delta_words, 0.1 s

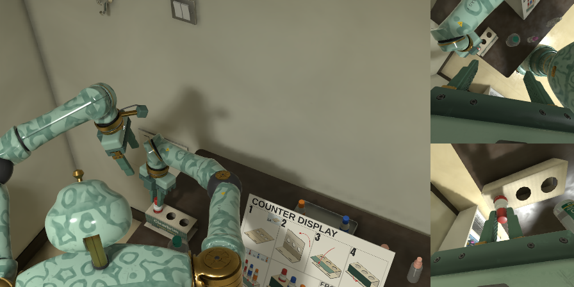R -249 1547 1210, -12 98 -14, 78 0 -63, 18. L -270 1207 1087, 26 97 -1, -4 0 -100, 84. Base. Camera 1650, -3 73 68, 100 4 0

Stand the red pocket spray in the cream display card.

R left 1 down 3 tipaway 0 close 9 L right 0 B500500500
